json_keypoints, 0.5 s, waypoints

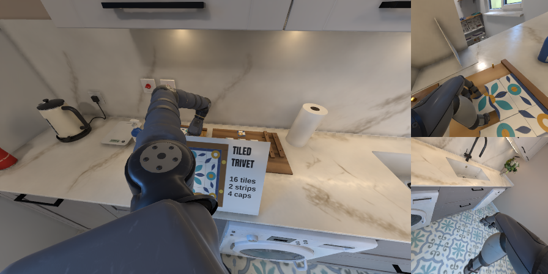R 425 -438 278, 0 0 -100, 100 0 0, 96, tips 15 -12 123, 21 106 124, 4 106 125, -13 107 122, -28 104 102. L 238 669 32, -26 22 -94, 58 82 3, 29, tips 15 -16 125, 15 -75 126, 7 -45 63, -11 -43 56, -22 -42 51. Base. Head 66 43. Camera 85 76 601, 30 67 -68, 91 -41 0
{"right": {"points": [425.5, -438.4, 397.6, 367.4, -438.4, 277.7, 483.4, -438.3, 277.6], "thumb": [14.9, -12.0, 123.1], "index": [21.1, 105.6, 124.2], "middle": [3.9, 106.3, 125.3], "ring": [-12.6, 106.7, 121.6], "little": [-28.2, 104.4, 102.2]}, "left": {"points": [268.8, 641.9, 144.6, 251.8, 688.8, 32.7, 223.3, 648.6, 31.1], "thumb": [15.3, -15.7, 124.6], "index": [15.1, -75.0, 125.6], "middle": [6.6, -45.2, 62.6], "ring": [-10.6, -43.2, 55.9], "little": [-22.2, -42.2, 51.1]}, "base": [0.0, 0.0, 0.000], "head": [1.150, 0.752]}

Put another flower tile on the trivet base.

{"right": {"points": [424.9, -438.5, 397.8, 366.9, -438.5, 277.8, 482.9, -438.4, 277.8]}, "left": {"points": [266.4, 636.9, 149.9, 261.4, 700.4, 44.3, 229.5, 655.3, 33.7], "thumb": [15.4, -11.2, 124.7], "index": [15.1, -81.0, 125.6], "middle": [6.6, -43.7, 68.7], "ring": [-10.1, -40.6, 59.5], "little": [-21.2, -39.7, 54.7]}}
